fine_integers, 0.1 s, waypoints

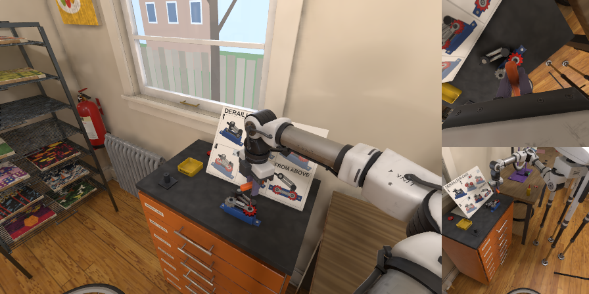R 694 -172 145, 1 0 -100, -96 -29 -1, 15. Base. Head -8 33. Camera 258 -12 595, 83 -12 -55, -14 -99 0
69434,-17226,14463,-25229,18657,-134,1511,0,0,0,-1382,5771

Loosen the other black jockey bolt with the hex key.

69446,-17285,14381,-29758,9871,-116,18,5,7,1,-1296,5852
